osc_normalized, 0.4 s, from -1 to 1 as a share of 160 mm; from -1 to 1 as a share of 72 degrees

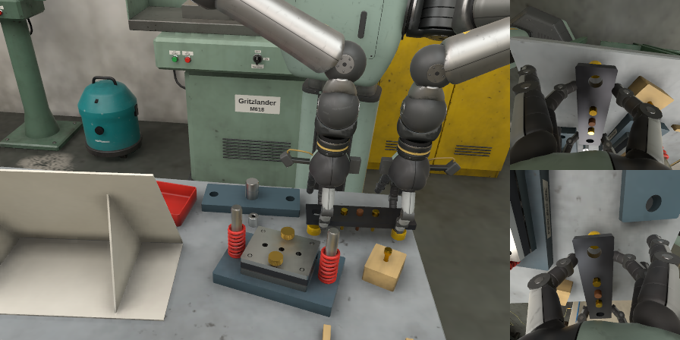R 446 72 55, 0 -2 -100, -96 -27 0, 49, tips 0 -34 145, 23 81 144, 0 33 147, -23 78 145. L 404 217 57, 0 -1 -100, 96 28 -1, 49, tips 0 34 145, 23 -89 140, 0 -33 147, -23 -89 140. Base. Camera 1183 179 610, -80 -28 -53, -34 94 2

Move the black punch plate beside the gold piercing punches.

[-0.003, -0.002, -0.132, 0.000, 0.001, 0.007, 0.45, 0.000, 0.000, 0.000, 0.000, -0.012, 0.005, 0.000, 0.000, 0.000, 0.000, 0.000, 0.000, -0.005, 0.003, -0.133, -0.003, -0.001, 0.004, 0.45, 0.000, 0.000, 0.000, 0.000, 0.000, 0.000, 0.000, 0.000, 0.000, 0.000, 0.000, 0.000, 0.000, 0.000, 0.000]
